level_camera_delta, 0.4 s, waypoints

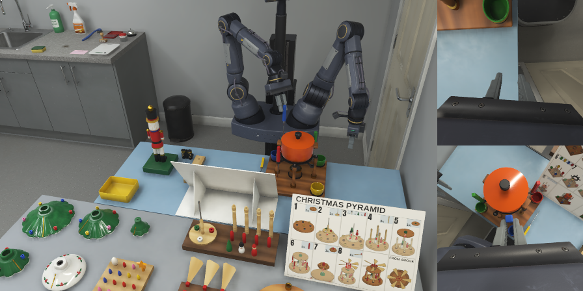R 238 825 1435, 19 89 -43, -91 0 -41, 11. L 556 1010 1395, 0 100 0, 39 0 92, 30. Base. Camera 1902, -4 58 82, 100 6 0

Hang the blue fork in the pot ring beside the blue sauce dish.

R499508502501499500489 L500501500499500501500 B500500500
